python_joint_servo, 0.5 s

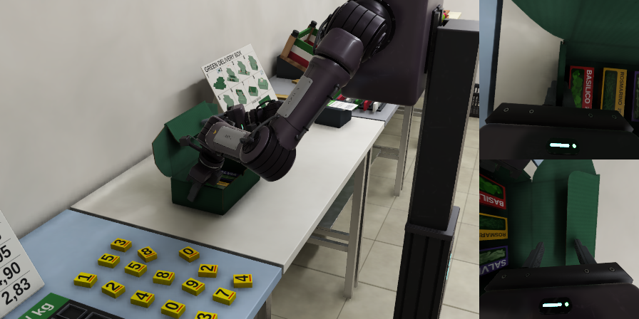R joints 57 32 -116 97 48 -42 -28, 552 -18 170, 90 32 -30, 28 10 95, 60. L joints 25 34 -53 90 -36 -56 89, 518 142 41, 43 0 -90, 0 -100 0, 9. Torso joints 915. Base. Camera -213 1346 783, 40 -82 -41, -90 -44 0
right.servo_j([0.987, 0.564, -2.030, 1.687, 0.842, -0.726, -0.497])
right.gripper.move(0.060)
left.servo_j([0.436, 0.594, -0.922, 1.566, -0.629, -0.972, 1.551])
left.gripper.move(0.009)
torso.move(0.915)
base.move(0.000, 0.000, 0.000)

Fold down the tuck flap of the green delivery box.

right.servo_j([1.085, 0.861, -2.100, 2.076, 0.683, -0.776, -0.372])
right.gripper.move(0.036)
left.servo_j([0.438, 0.592, -0.922, 1.559, -0.629, -0.969, 1.548])
left.gripper.move(0.036)
